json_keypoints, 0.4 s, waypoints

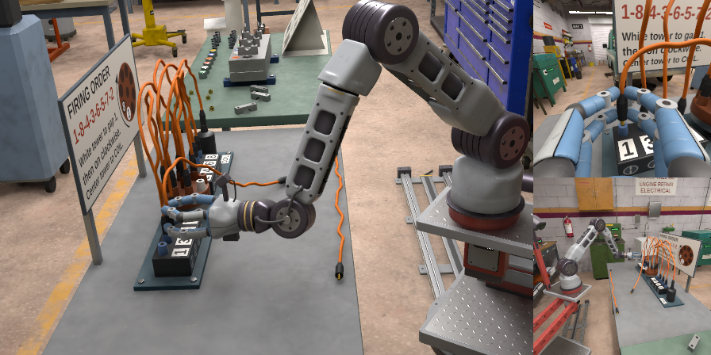R 877 -449 148, 35 -93 -6, -94 -35 -2, 4, tips 19 -10 146, 18 10 146, -18 13 146, -18 -13 146. Base. Camera 1684 408 773, -72 -54 -43, -57 82 -8
{"arm": {"points": [835.0, -336.6, 155.4, 888.1, -444.7, 148.2, 865.8, -453.0, 147.8], "thumb": [18.6, -9.9, 146.0], "index": [18.4, 9.9, 146.3], "middle": [-18.4, 12.6, 146.3], "ring": [-18.4, -13.1, 146.1]}, "base": [0.0, 0.0, 0.000]}

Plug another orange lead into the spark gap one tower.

{"arm": {"points": [841.4, -354.3, 149.5, 895.0, -462.1, 147.2, 876.4, -469.5, 147.3], "thumb": [18.5, 14.6, 131.7], "index": [18.4, -25.1, 123.6], "middle": [-18.4, -23.8, 123.6], "ring": [-18.4, 22.8, 124.4]}, "base": [-0.2, -0.1, 0.000]}
